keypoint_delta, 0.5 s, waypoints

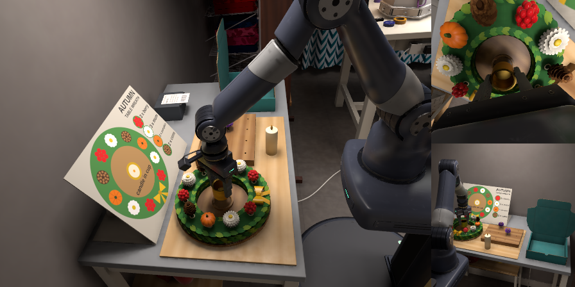R -57 610 535, 0 100 0, -68 0 73, 49. Base. Camera 695, -7 64 76, 99 12 0

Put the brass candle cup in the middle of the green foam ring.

R500523498491501510505500495 B501499500
